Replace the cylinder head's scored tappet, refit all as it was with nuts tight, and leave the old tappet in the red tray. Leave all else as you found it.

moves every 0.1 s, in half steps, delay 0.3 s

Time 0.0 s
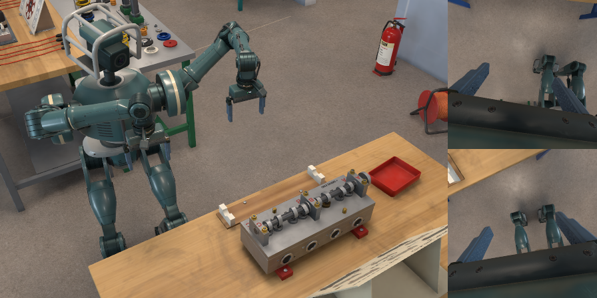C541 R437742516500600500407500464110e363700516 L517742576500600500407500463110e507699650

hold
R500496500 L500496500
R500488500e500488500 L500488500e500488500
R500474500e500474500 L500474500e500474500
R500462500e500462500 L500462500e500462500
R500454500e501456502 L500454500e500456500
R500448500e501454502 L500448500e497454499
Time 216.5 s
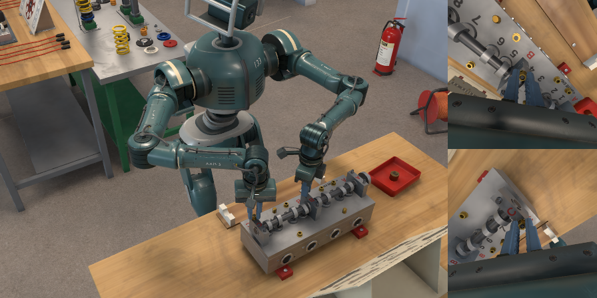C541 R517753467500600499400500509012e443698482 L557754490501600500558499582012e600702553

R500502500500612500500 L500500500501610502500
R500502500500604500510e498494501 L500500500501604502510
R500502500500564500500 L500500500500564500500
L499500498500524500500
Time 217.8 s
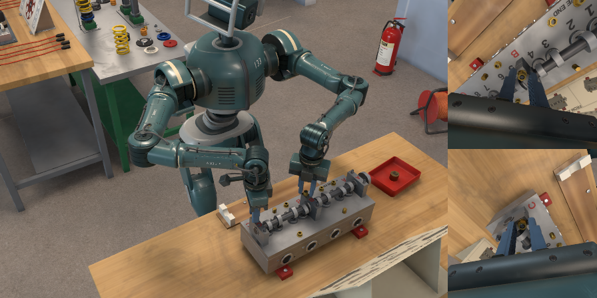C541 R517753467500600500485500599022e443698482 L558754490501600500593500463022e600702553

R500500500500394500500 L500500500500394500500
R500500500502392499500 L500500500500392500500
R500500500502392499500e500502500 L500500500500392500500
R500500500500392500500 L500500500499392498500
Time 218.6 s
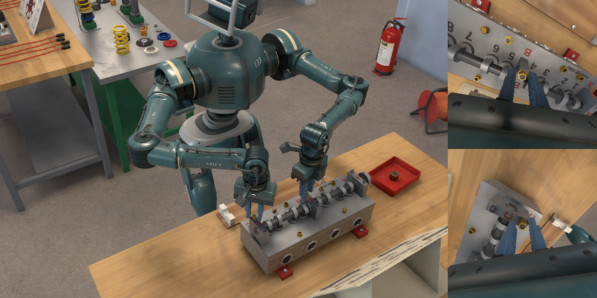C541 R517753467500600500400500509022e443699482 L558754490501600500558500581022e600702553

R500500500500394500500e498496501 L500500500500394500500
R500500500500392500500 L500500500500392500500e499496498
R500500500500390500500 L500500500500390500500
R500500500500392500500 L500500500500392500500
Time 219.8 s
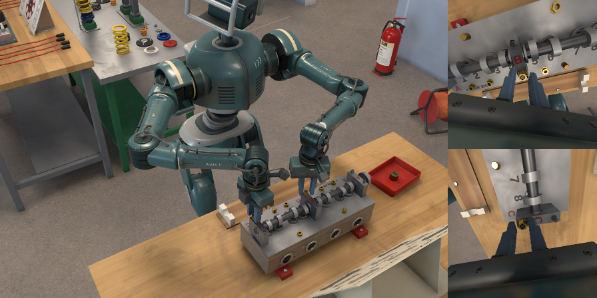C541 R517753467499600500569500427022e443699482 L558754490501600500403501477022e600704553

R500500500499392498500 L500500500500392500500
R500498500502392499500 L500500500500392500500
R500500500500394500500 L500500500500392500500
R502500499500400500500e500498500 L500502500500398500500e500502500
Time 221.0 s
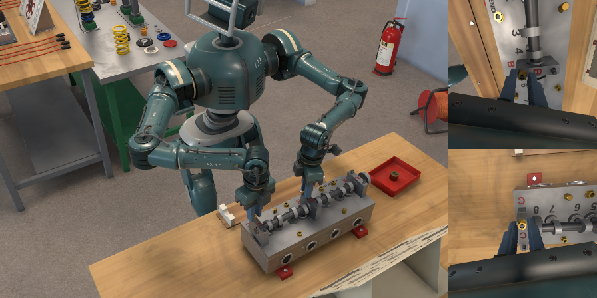C541 R517753467499600500578501562013e443699482 L558753490500600500515500401013e599705552

hold
R500500500500546500500 L500500500500546500500
R500500500500590500500 L500500500500592500500
R500500500500608500500e498496501 L500500500500608500500
R500500500500610500500 L500500500500608500500e499492498
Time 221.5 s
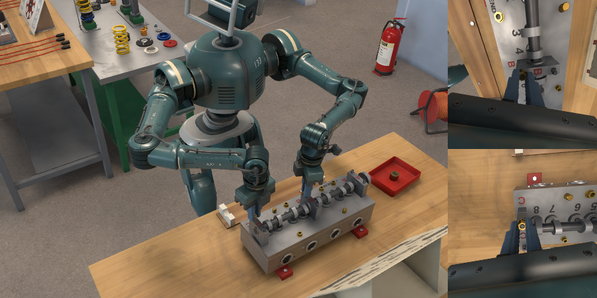C541 R517753467499600500586501552012e443699482 L558753490500600500502500400012e599705552

R500500500500608500500 L500502500500608500500
R500500500500608500500 L500502500501610502500
R500500500500610500500 L500502500501610502500
R500500500501610502500e502496499 L500502500500608500500e499496498
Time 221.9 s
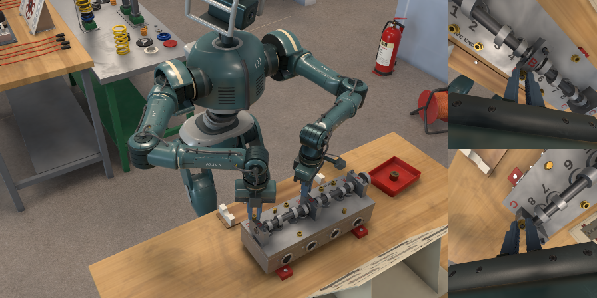C541 R517753467500600500597500474012e443699482 L558753490501600500429501430012e599704552

R500500500501610502500 L500502500500610500500
R500500500501610502500 L500502500500610500500
R500500500500610500500 L500502500500610500500e503494503
R500500500500610500500e500496500 L500502500500610500500
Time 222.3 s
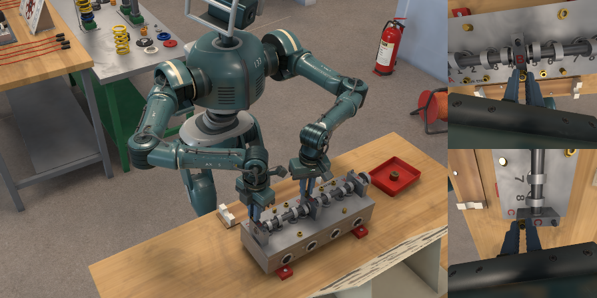C541 R517753467500600500547500412012e443699482 L557754490501600500400501503012e599704552

R500500500501610502500 L500502500500610500500
R500500500501608502500 L500502500500608500500
R500500500500608500500e498494501 L500502500500608500500
R500500500500610500500 L500502500500610500500
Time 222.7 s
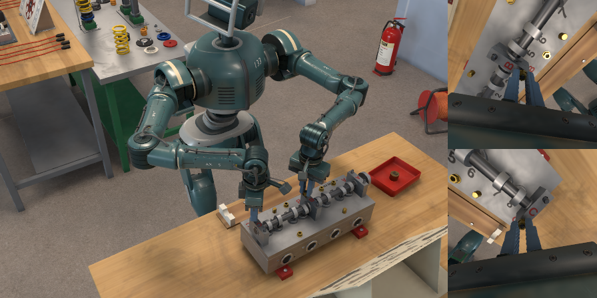C541 R517753467500600500467500405012e443699482 L557754490501600500435501576012e600702553

R500500500500610500500 L502502499500610500500
R500500500500610500500 L502502499500610500500e499496498
R500500500500610500500 L502502499500610500500
R500500500501608502500 L502502499500608500500
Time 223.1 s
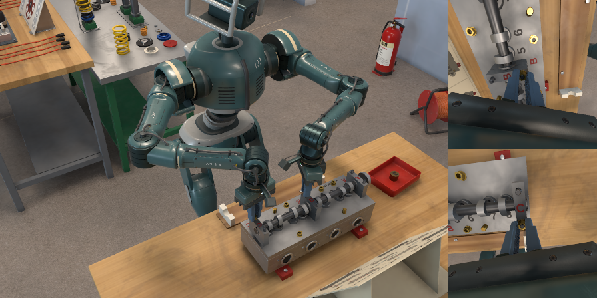C541 R517753467500600500409500458012e443699482 L557754490501600500510500600012e600703553

R500500500501608502500e502496499 L502502499500608500500e502496499
R500500500500610500500 L500502500500608500500
R500500500500612500500 L500502500500610500500
R500500500500610500500e500498500 L500502500500612500500
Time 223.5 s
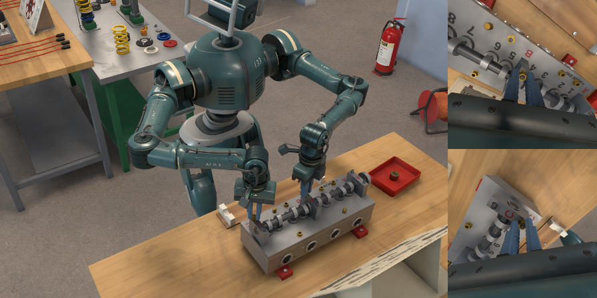C541 R517753467500600500407500537012e443699482 L557754490501600500579500561012e600702553

R500500500500608500500 L500502500500610500500
R500500500500602500510 L500502500500600500510
R500500500500564500500 L500502500500564500500
R500500500500524500500 L499500498500524500500
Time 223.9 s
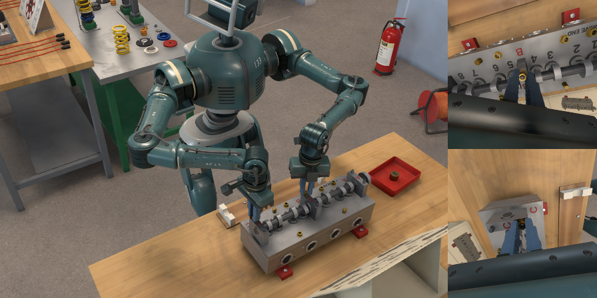C541 R517753467500600500464500593012e443698482 L557754490500600500599499484012e600702553

hold
hold
L500500500
hold
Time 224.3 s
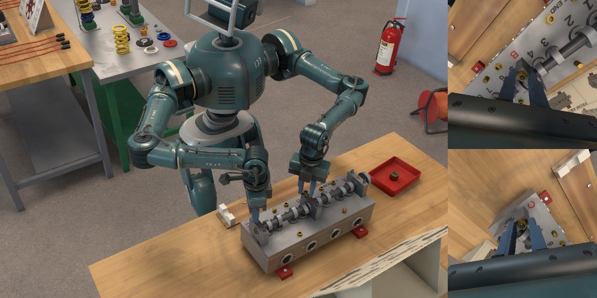C541 R517753467500600500493500600022e443699482 L557754490501600500590499457022e600702553

hold
R500502500500454500500e502494499 L500500500500456500500e502494499
R500500500500410500500 L500500500500410500500
R500500500500392500500 L500500500500392500500
R500500500500392500500 L500500500500392500500e500500500
R500500500500392500500 L500500500500392500500
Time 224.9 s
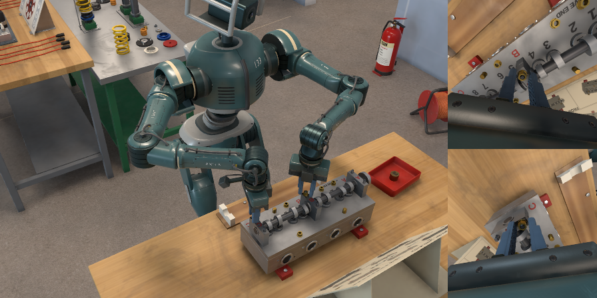C541 R517754467500600500461500592022e443698482 L557754490501600500599499487022e600702553

R500500500500392500500e502496499 L500500500500392500500e499502498
R500500500500392500500 L501500502502392499500
R502498499500392500500 L500500500500392500500e499496498
R500500500500392500500e500502500 L500500500500392500500
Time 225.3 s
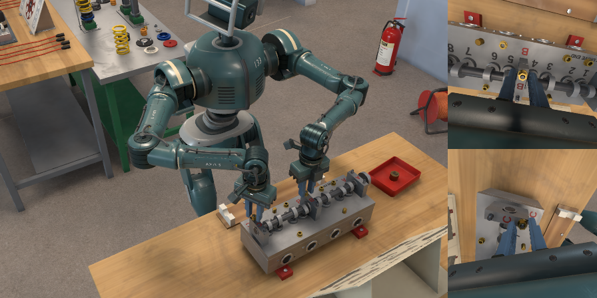C541 R517754467500600500407500536022e443699482 L557754490500600500578500563022e600702553

R500500500500392500500 L500498500500392500500
R500500500500392500500 L500500500500392500500
R500502500500392500500e498498501 L500502500500392500500
R500500500500392500500 L500500500500392500500
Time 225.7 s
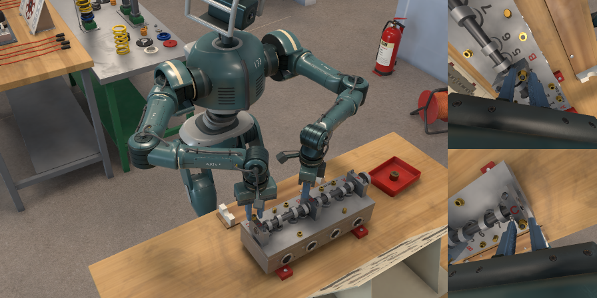C541 R517753467500600500409500458022e443699482 L558754490500600500509500600022e600702553

R500498500500392500500 L500498500500392500500
R500500500500390500500 L500500500502390499500
R500502500500390500500e500498500 L500502500502390499500e497498497
R500500500500392500500 L500500500500392500500
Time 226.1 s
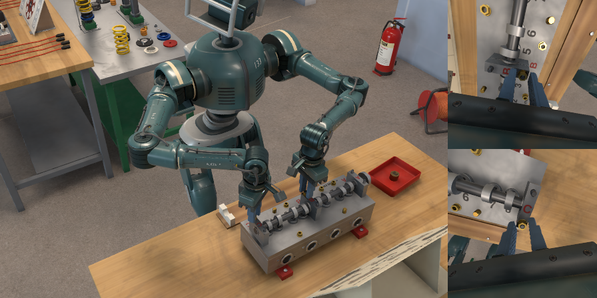C541 R517753467500600500458500409022e443699482 L557754490500600500442500582022e600703553

R500498500500392500500 L500498500499392498500
R500500500500392500500e500502500 L501500502500392500500
R500500500500392500500 L500500500500392500500
R500500500500390500500 L500500500500390500500e500502500
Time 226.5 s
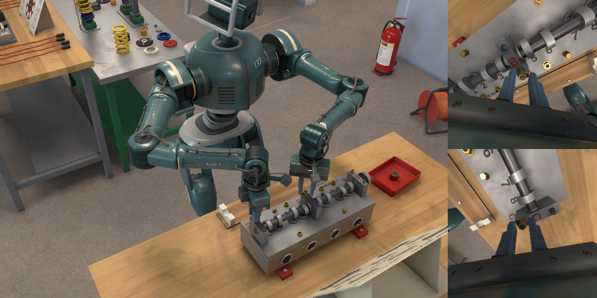C541 R517753467500600500537500407022e443699482 L558754490500600500401500515022e600703553

R500500500500390500500 L500500500500390500500
R499500498500392500500e498496501 L500500500500392500500
R500500500500394500500 L500500500500394500500
R500500500499392498500 L500500500499392498500e500500500
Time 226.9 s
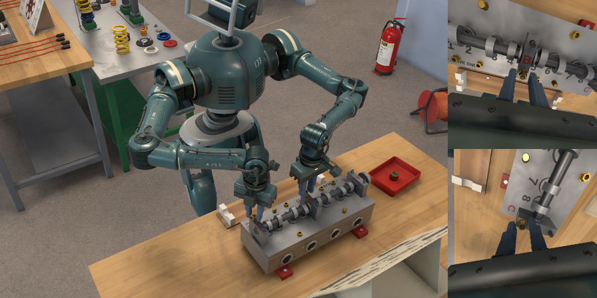C541 R517753467499600500596501473022e443700482 L558754490500600500428501430022e599704553

R500500500502400499500 L500502500500400500500
R500500500500436500500 L500500500500436500500
R500500500500476500500 L500500500500476500500
R500500500
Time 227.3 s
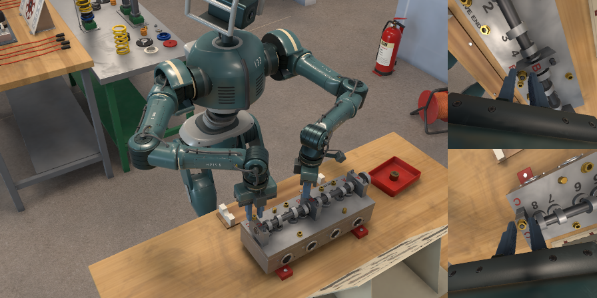C541 R517754467499600500588500548022e443700482 L557754490500600500497500400022e599705553

R500500500500500500478 L500500500500500500478
Re498494501 L500500500
hold
hold
